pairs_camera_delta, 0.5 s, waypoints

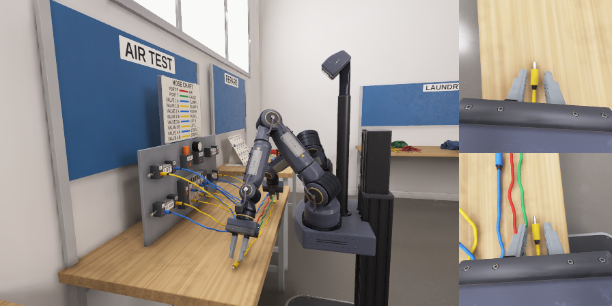R 260 256 1566, 19 73 65, 95 2 -30, 26. L 23 350 925, -24 89 -39, -89 -4 45, 26. Base. Camera 511, -3 -99 -14

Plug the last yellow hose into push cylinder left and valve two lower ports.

R: position x=+2 y=+9 z=-2 rotation rx=+0.0 ry=-1.0 rz=-0.2 grip=-6 | L: position x=-1 y=+9 z=-2 rotation rx=-0.3 ry=-1.9 rz=-0.8 | base forward=+0 left=+0 turn_left=+0.0
